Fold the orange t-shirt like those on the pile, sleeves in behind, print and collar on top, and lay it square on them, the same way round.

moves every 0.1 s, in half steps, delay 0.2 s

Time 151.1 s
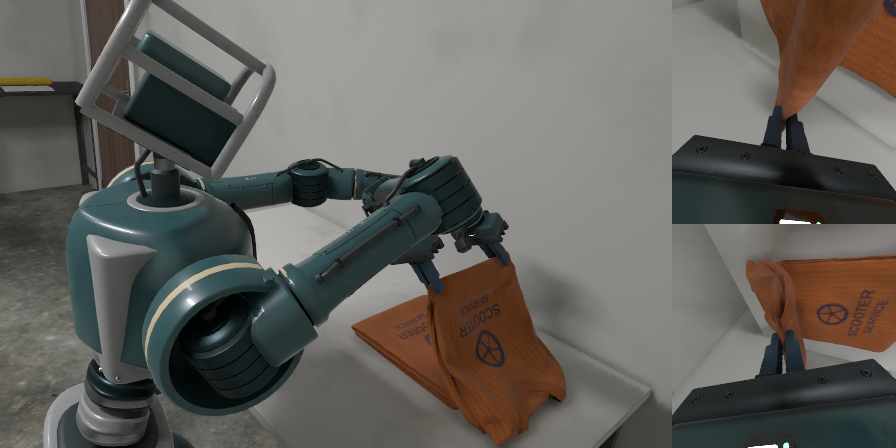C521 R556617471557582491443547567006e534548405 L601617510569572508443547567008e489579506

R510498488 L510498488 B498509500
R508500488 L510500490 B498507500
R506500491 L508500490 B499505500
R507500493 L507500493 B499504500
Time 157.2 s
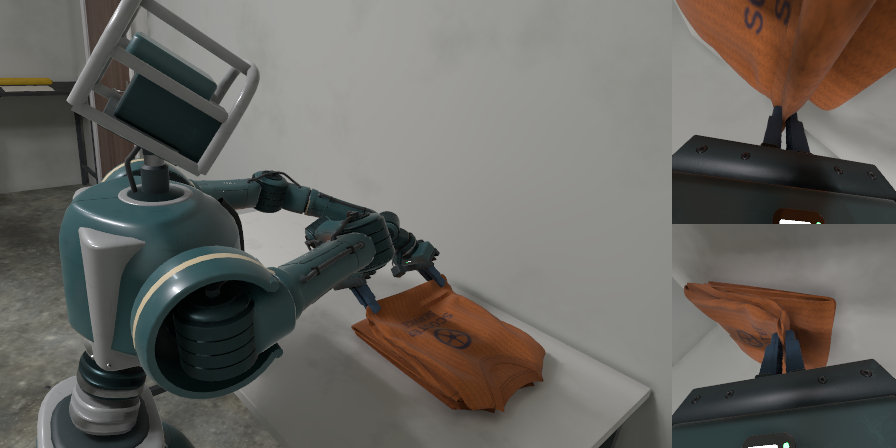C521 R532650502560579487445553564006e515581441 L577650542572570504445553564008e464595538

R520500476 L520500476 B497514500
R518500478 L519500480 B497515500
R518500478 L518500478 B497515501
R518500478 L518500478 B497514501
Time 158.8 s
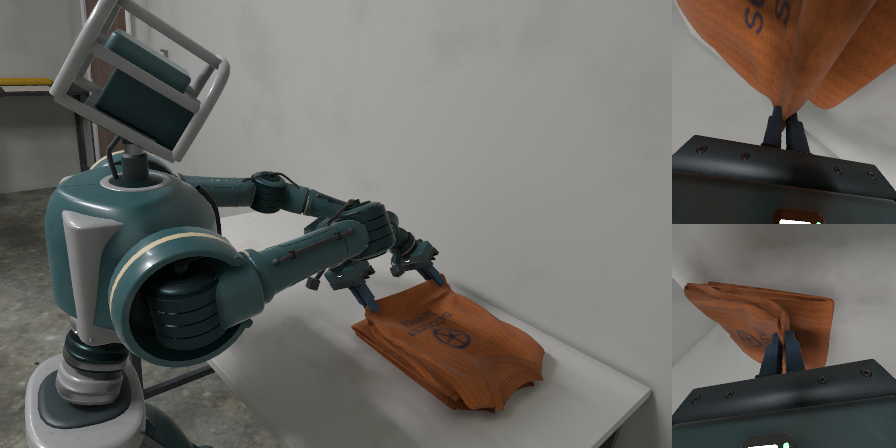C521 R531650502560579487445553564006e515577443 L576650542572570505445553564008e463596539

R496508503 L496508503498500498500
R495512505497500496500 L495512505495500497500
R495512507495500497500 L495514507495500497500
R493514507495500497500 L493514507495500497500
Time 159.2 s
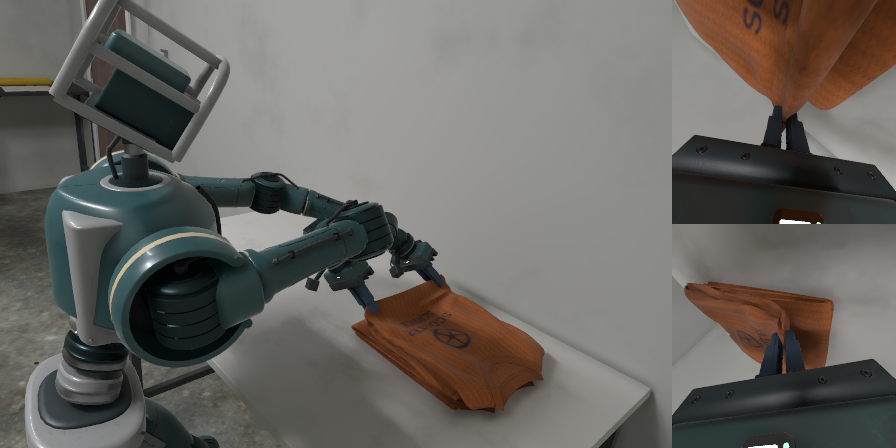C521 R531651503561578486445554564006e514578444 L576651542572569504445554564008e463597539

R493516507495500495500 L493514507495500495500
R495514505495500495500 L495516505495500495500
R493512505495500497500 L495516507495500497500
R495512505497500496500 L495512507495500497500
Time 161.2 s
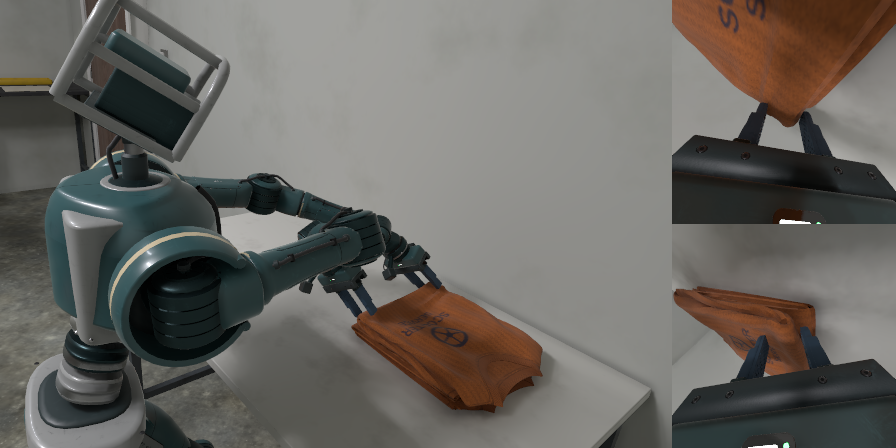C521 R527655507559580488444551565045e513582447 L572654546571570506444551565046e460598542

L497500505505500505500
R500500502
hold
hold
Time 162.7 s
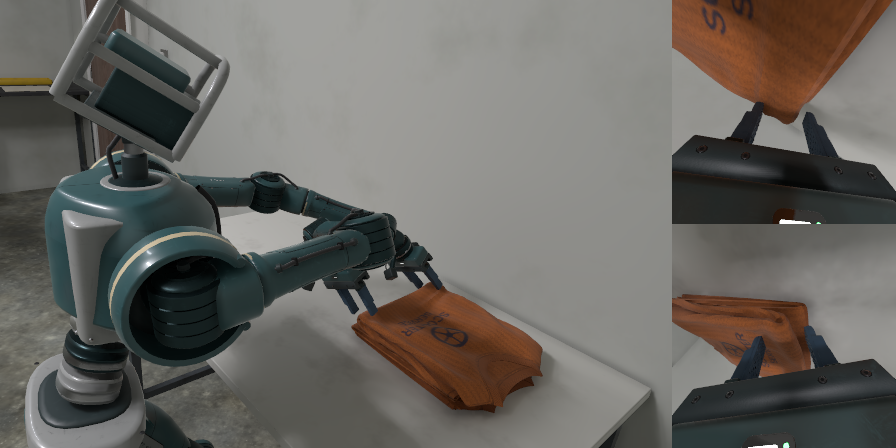C521 R527655508552585496441539570055e517582442 L572655547565575513440539570056e463596539

R500502500518500517500 L500498500520500517500
R500502500520500517500 L500500502520500517500
R500504502519500515500 L498502502519500515500
R493506507514500511500 L493504507514500511500
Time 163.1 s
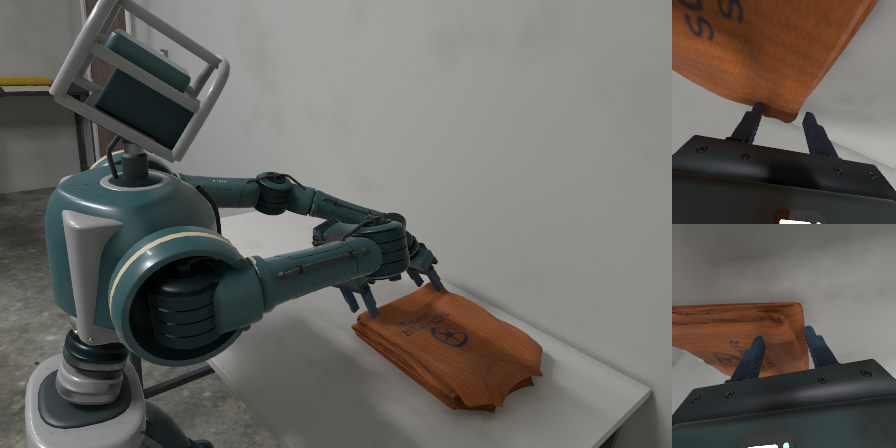C521 R527655508542590508437523574055e522582435 L571654547556580523437523574056e468595532

R488508512510500510500 L489506514512498508500
R483508520510500508500 L484508521510498508500
R484508521510500508500 L482508522510500508500
R483506520510500508500 L484506521509500506500
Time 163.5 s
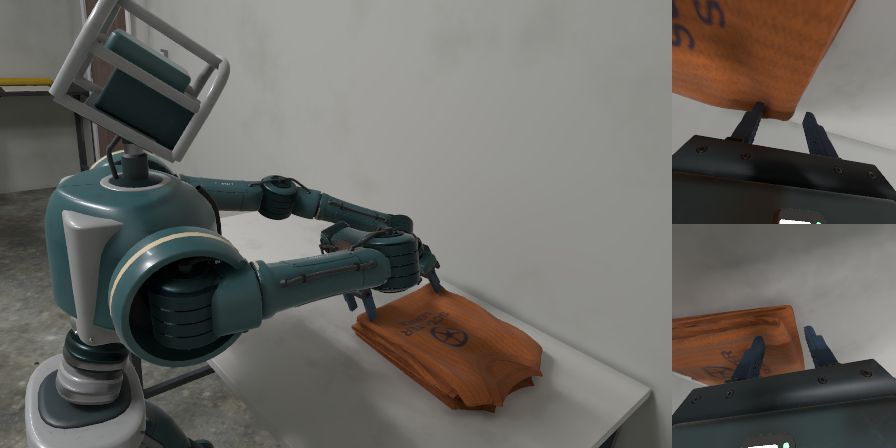C521 R525656510532593519435507576055e525585430 L570656549547582533435507576056e470595527

R483504520507500507500 L485504519507500507500e501492504
R485502517505498505500 L487504517505500505500
R485502517505498503500 L487502515505500503500
R487502517505500503500 L487502515505500503500
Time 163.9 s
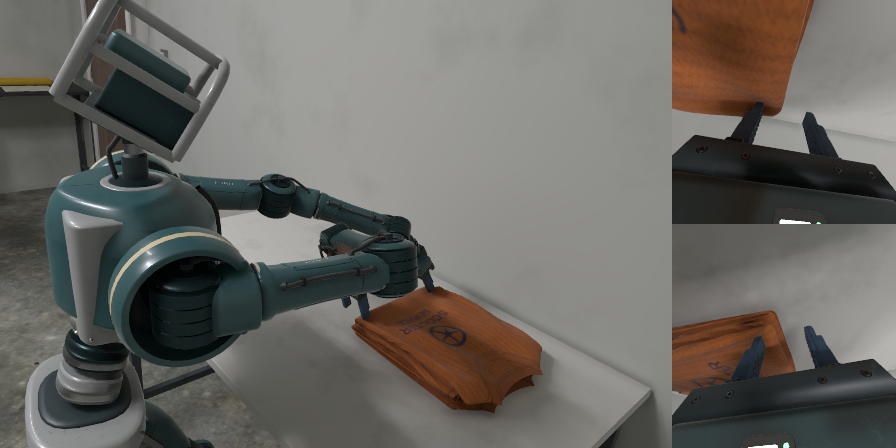C521 R522657513528593525435499576055e525587430 L566657553543582538435499576056e470594529

R489502514505500503500 L489502514503500504500
R490502512 L492502512503500504500
R492500510502500502500 L494500509503500504500
R495500505
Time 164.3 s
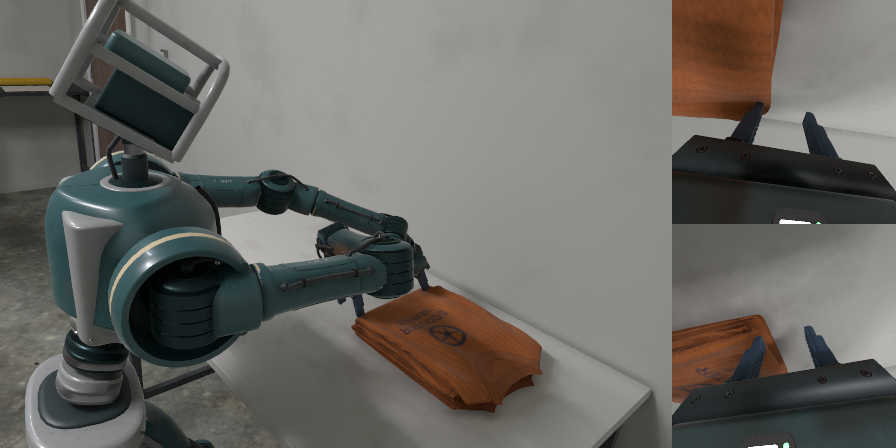C521 R519658517525593528435495576055e524588432 L564657556541582540435495576056e468593531

hold
hold
hold
hold
R498492502500500500503 L496496503500500500503
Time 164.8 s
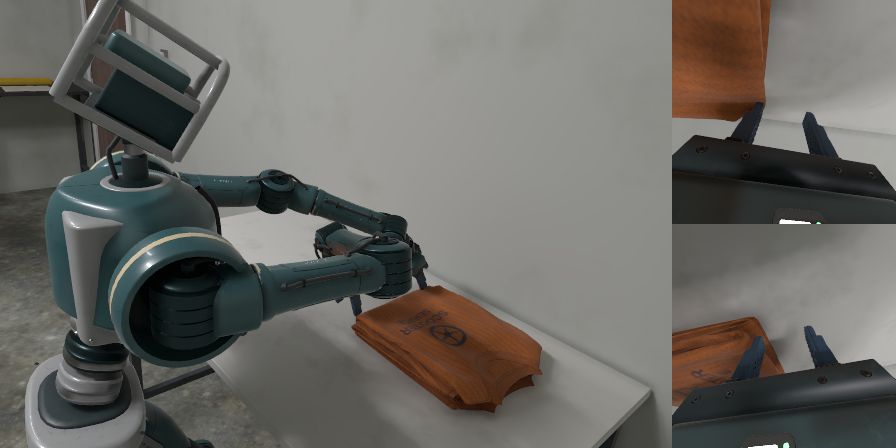C521 R518658518525593529435494576055e523588433 L563657557540582541435493576056e468593532

R497484505500500500505 L495490505500500500505
R497478507 L493484507
R499476504500500500504 L493480505500500498503
R501472504498500498500 L491476506
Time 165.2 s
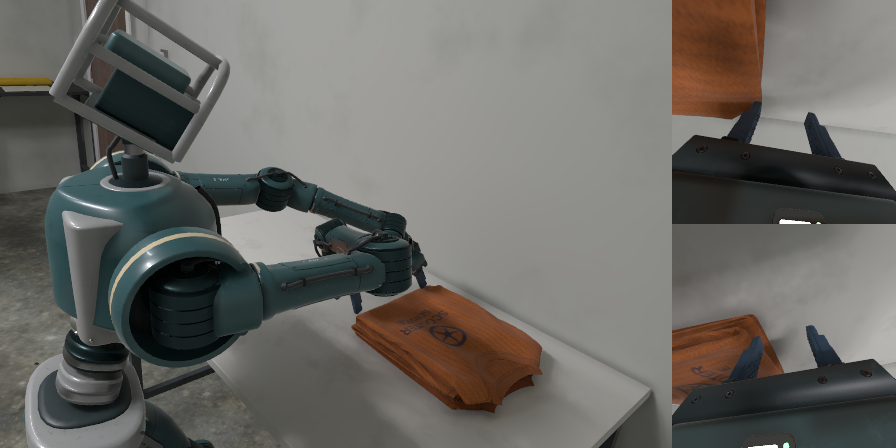C521 R517655519524593529435493576060e523587433 L562656558540582541435493576061e468592533

R501468504498500498504 L489476508498500500505
R503466504 L490472510494500501500
R506462501498500500506 L488468511492500500506
R512456498496500501500 L483464509488502500500
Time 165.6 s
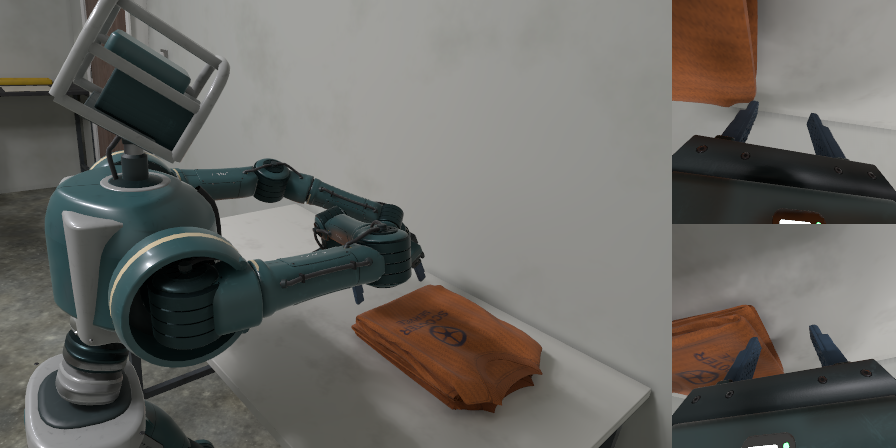C521 R517649520525593528435495576068e523584434 L560650560540582540435495576069e465588537

R519456494494500503506 L483462509484502501506
R531452490 L482460510482500501500e476474525
R538450485496500503506 L480458510482502501506
R547448479494500503500 L475456509482502501500
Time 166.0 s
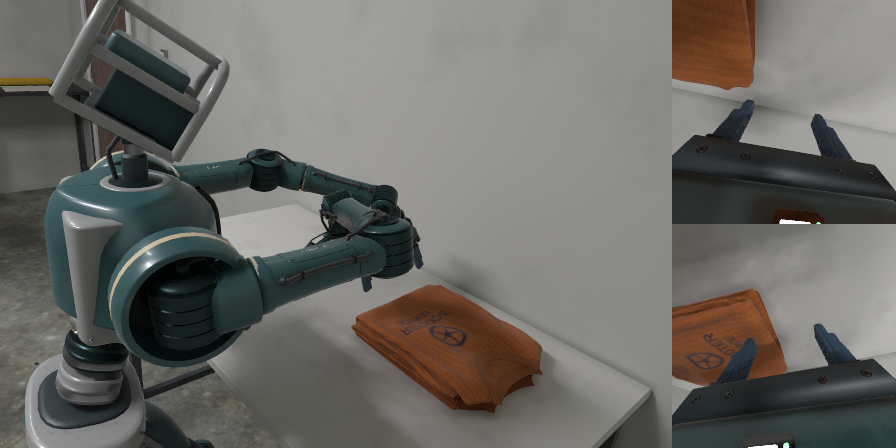C521 R522638519524594525435496576080e523578432 L556641562541586530436504577081e459582545

R554448475494500503506 L475454509482500503506
R562446472494502503500 L475452507482500503500
R569444466494500503506 L473450507484502501505
R574444463496500501500 L471450508484502501500
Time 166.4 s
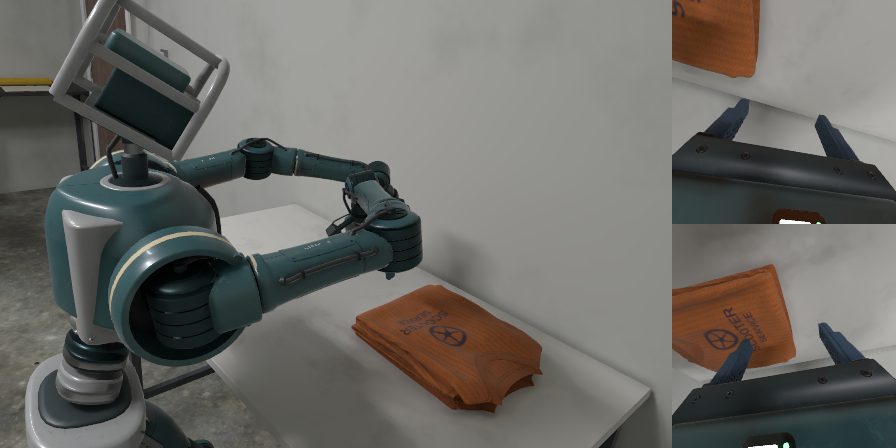C521 R532627514522595522435497576092e525574428 L551632563540590519437512576093e455579549

R574446463496500501504 L473452505484502501505
R576448463494500503500 L473452505484500501500
R576448463496500503505 L473454505486500503504e480476510
R574452463496500501500 L474456505486502503500
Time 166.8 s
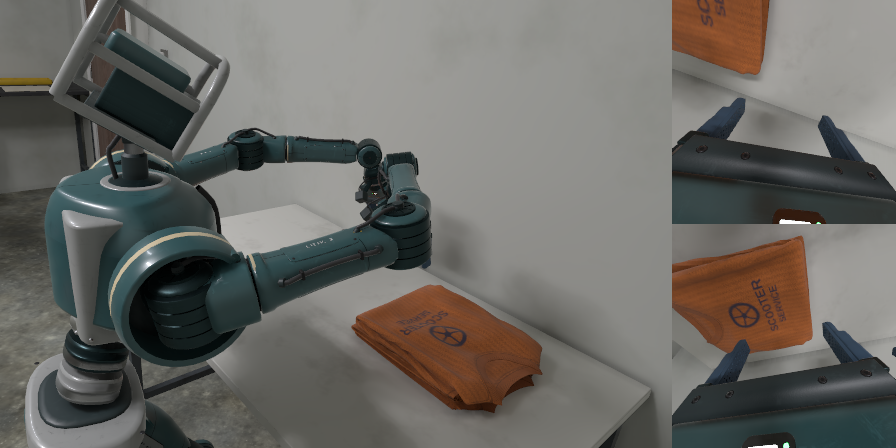C521 R548615506520596519435499576102e527570422 L545620564540591507438522575103e449575554

R572454464 L476458505488502502503
R561460470498502500500 L478464504490500502500
R552466474498502500500 L480470504492500502500
R531480484498500500500 L490482502494500501500
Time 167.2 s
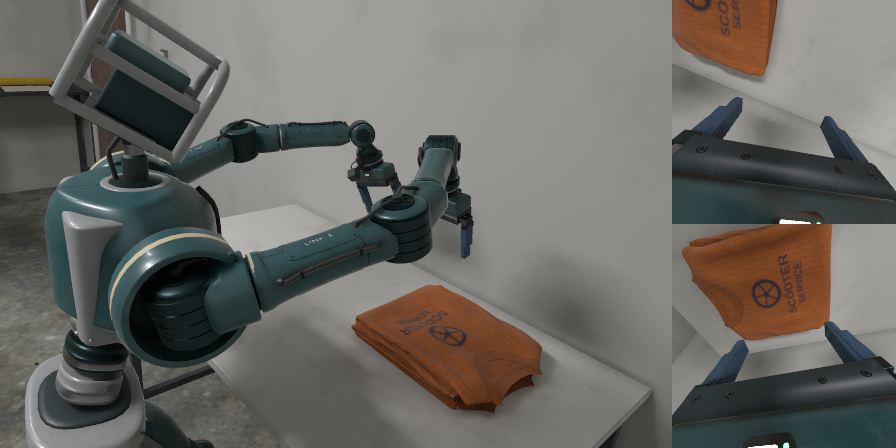C521 R566603498518597517435499576107e526566422 L538610565539592497438529573110e444570556

R509494496 L498494498
hold
hold
hold
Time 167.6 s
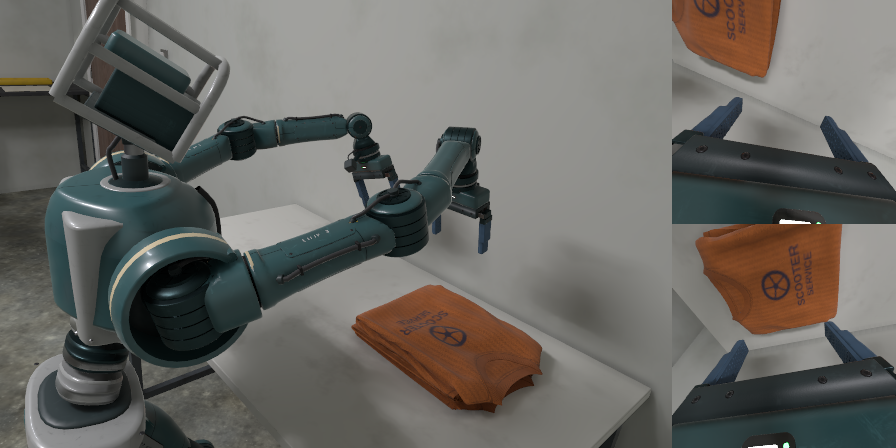C521 R570601496518597516435500576107e525565423 L537607565539592494438531572110e443570557

hold
L500502502
hold
hold
hold
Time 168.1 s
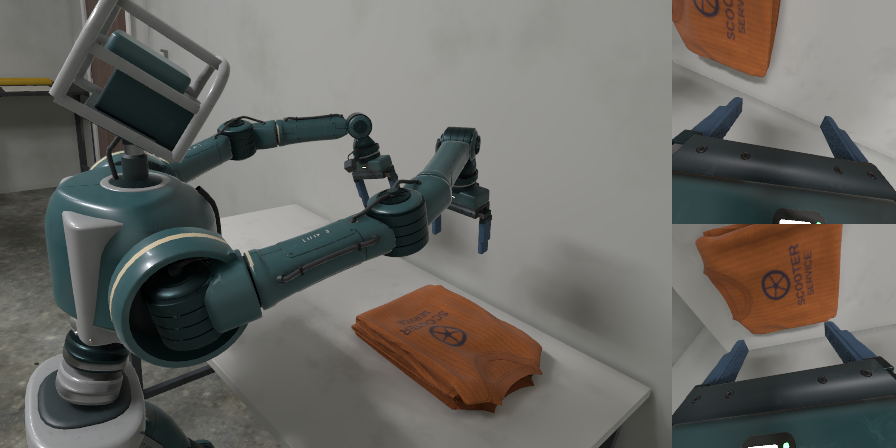C521 R570601496518597516435500576107e525565423 L537608566539592494438531572110e443570557

R488500488498500500500 L484500491
R473500477498500502500 L466500482498502500500
R464500470498500502500 L453498477496502503500
R459500467497500505500 L446498474
R454500462495500505500 L439500471497500505500
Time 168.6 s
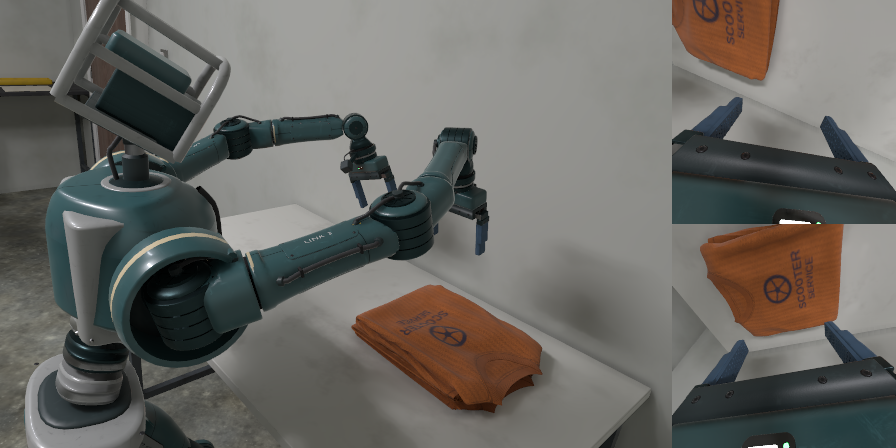C521 R567601492518597515435500576107e527564416 L532608563538592493438531573110e436570560

R449500457495500505500 L436500465495502505500e447496522
R449500455495500507500 L434498464495502505500e443492519
R449500455495500507500 L432500464495502505500
R447500457495500507500 L432500466495502505500
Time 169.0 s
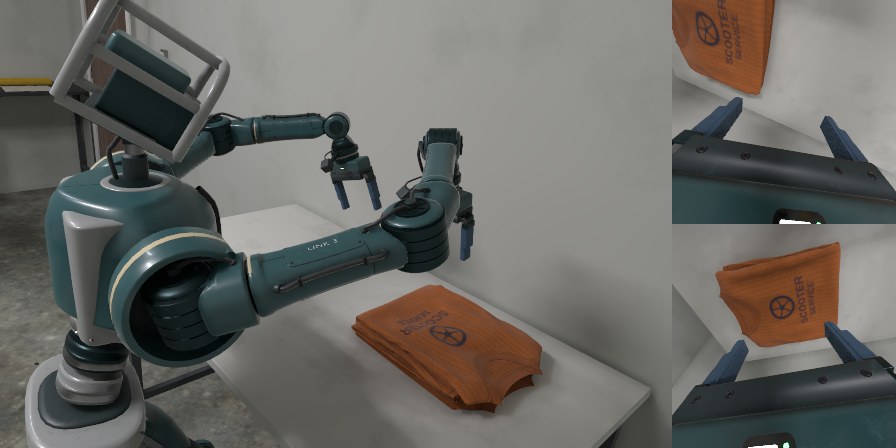C521 R557601485515598512435501576107e529563408 L520607557536593491438531572110e427570564

R449500459 L436500465497502505500
R452500460497500505500 L439500467497502505500
R456500464495500505500 L443500470497502505500
R464500470495500505500 L453500477496502503500
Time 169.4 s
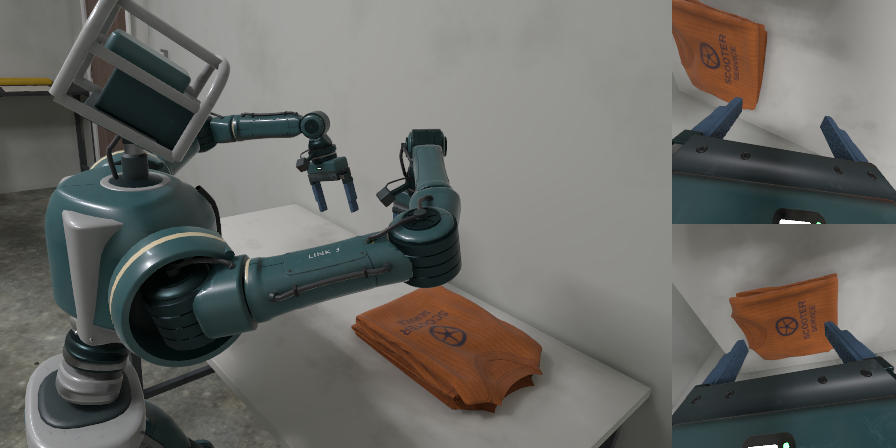C521 R545601474511599509435500576107e531563395 L504608548533594488438531572110e413570568

R471500475 L464500481496502503500
R483500487 L479500488
R495500497
R500500500498500502500
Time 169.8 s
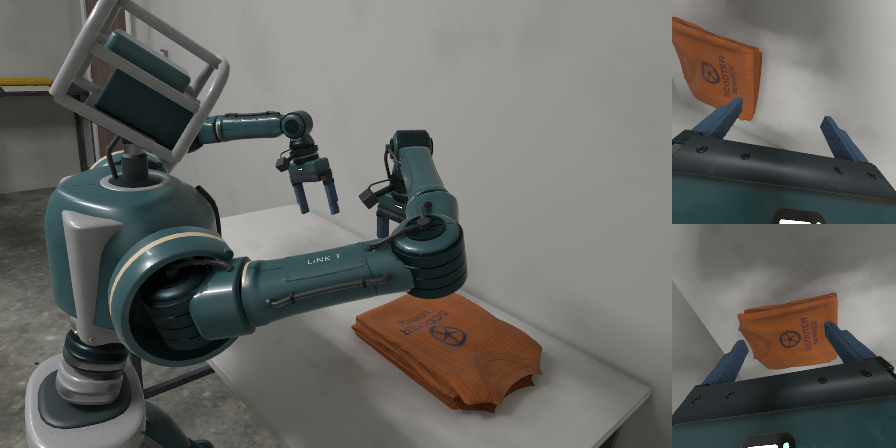C521 R538601468509599507435501576107e531563391 L495607543531594486438531572110e407571569

hold
hold
hold
hold
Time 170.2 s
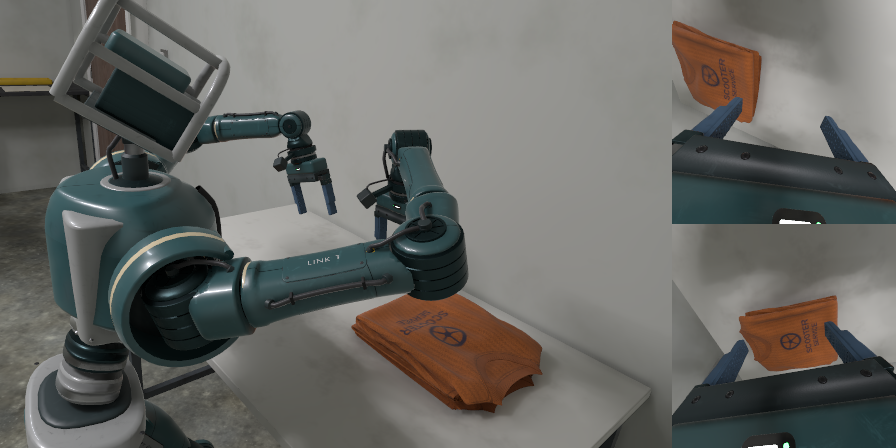C521 R537601467508599506435500576107e531563391 L494607542531594486438531572110e407571569

hold
hold
hold
hold
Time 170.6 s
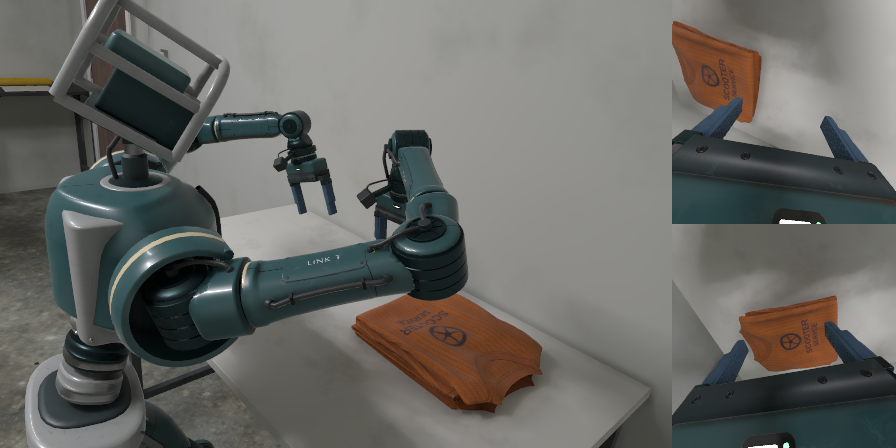C521 R537601467508599506435500576107e531563391 L494607542530594486438531572110e407571569

hold
hold
hold
hold
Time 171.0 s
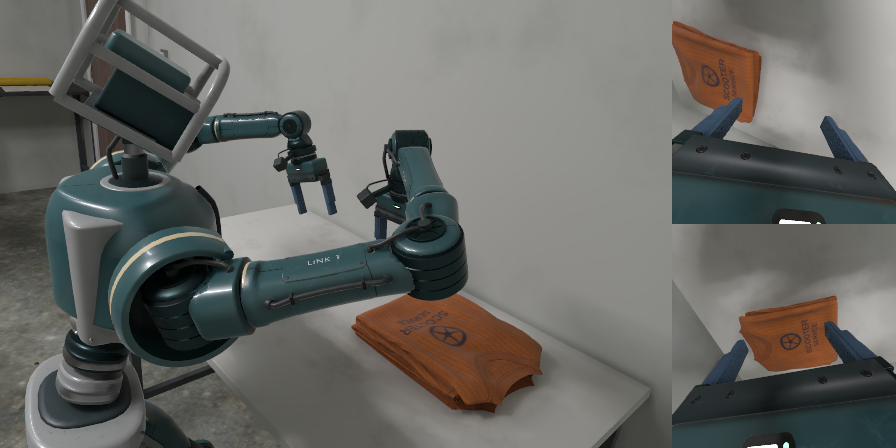C521 R537601467508599506435500576107e531563391 L494607542530594486438531572110e407571569

done
